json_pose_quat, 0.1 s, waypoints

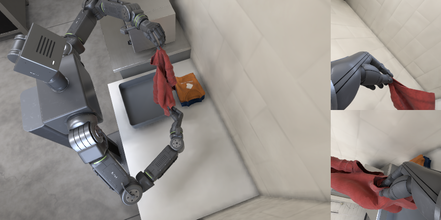R 442 -132 336, -26 95 15, 91 29 -30, 0, tips 11 33 105, 18 41 105, 2 40 106, -10 38 102, -23 40 92. L 463 19 622, 24 -73 -65, -19 62 -76, 0, tips 14 -38 105, 19 -45 106, 2 -39 106, -10 -38 102, -23 -40 91. Base. Camera 309 -500 1208, 11 38 -92, 92 -38 -5
{"right": {"position": [0.442, -0.132, 0.336], "rotation": [0.666, -0.472, -0.451, -0.361], "gripper": 0.000, "thumb": [0.011, 0.033, 0.105], "index": [0.018, 0.041, 0.105], "middle": [0.002, 0.040, 0.106], "ring": [-0.010, 0.038, 0.102], "little": [-0.023, 0.040, 0.092]}, "left": {"position": [0.463, 0.019, 0.622], "rotation": [0.068, -0.140, 0.896, -0.416], "gripper": 0.000, "thumb": [0.014, -0.038, 0.105], "index": [0.019, -0.045, 0.106], "middle": [0.002, -0.039, 0.106], "ring": [-0.010, -0.038, 0.102], "little": [-0.023, -0.040, 0.091]}, "base": [0.000, 0.000, 0.000]}

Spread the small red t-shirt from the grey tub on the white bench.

{"right": {"position": [0.442, -0.139, 0.341], "rotation": [0.634, -0.487, -0.464, -0.382], "thumb": [0.015, 0.059, 0.093], "index": [0.016, 0.027, 0.098], "middle": [0.004, 0.032, 0.102], "ring": [-0.010, 0.039, 0.102]}, "left": {"position": [0.464, 0.018, 0.622], "rotation": [0.068, -0.146, 0.896, -0.415], "thumb": [0.016, -0.064, 0.093], "index": [0.016, -0.028, 0.099], "middle": [0.004, -0.032, 0.102], "little": [-0.023, -0.041, 0.091]}, "base": [0.001, 0.000, 0.000]}
